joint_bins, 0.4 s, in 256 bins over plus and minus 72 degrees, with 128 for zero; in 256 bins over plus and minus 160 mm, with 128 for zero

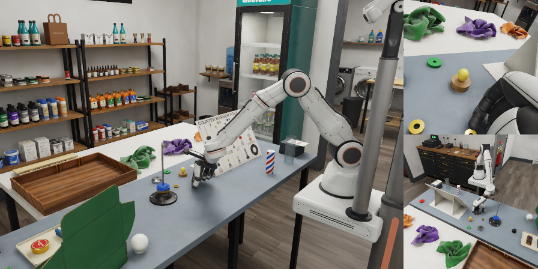R joints -37 35 104 -76 47 130, 644 286 -1, 22 19 -96, 66 -75 0, 5, tips 24 48 155, 25 85 157, 9 61 105, -14 57 94, -30 56 85. Torso joints 530. Base. Camera -285 1297 714, 62 -72 -32, -75 -66 1

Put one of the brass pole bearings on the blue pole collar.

128 127 128 128 128 127 0 129 131 127 129 126 127 128 128 125 128 128 124 129 128 125 128 128 128 128
